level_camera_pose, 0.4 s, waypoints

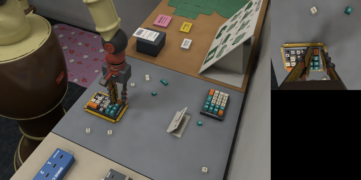R -64 732 620, -1 100 0, 90 1 -43, 27. Base. Camera 779, 0 74 67, 100 0 0
R484683405499600500590501457027 B500500500

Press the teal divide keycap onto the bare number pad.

R485681405499600500591501458027
